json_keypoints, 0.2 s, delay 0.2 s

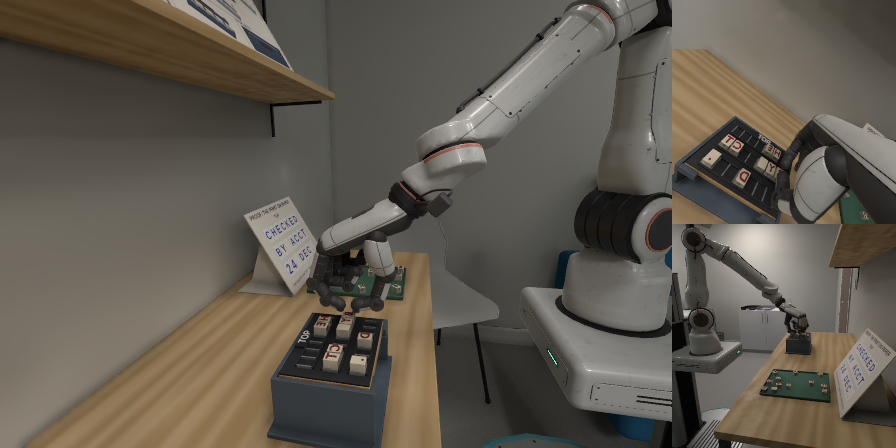R 526 192 111, 7 1 -100, 100 0 7, 0, tips 24 52 154, 26 81 157, 9 61 105, -14 57 93, -30 55 84. Base. Camera 418 679 379, 24 -94 -24, -97 -24 -3
{"arm": {"points": [517.7, 190.9, 230.6, 515.7, 192.5, 110.2, 535.6, 192.5, 111.5], "thumb": [24.4, 51.8, 154.5], "index": [25.8, 80.6, 157.4], "middle": [8.6, 61.0, 104.9], "ring": [-13.9, 56.6, 93.3], "little": [-30.4, 54.9, 84.5]}, "base": [0.0, 0.0, 0.000]}

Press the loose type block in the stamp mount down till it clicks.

{"arm": {"points": [517.6, 191.0, 227.4, 515.5, 192.3, 107.1, 535.4, 192.4, 108.4], "thumb": [24.4, 57.8, 154.6], "index": [26.2, 73.6, 157.1], "middle": [8.4, 61.6, 105.9], "ring": [-14.0, 56.7, 93.9], "little": [-30.1, 55.0, 84.8]}, "base": [0.2, 0.0, 0.000]}
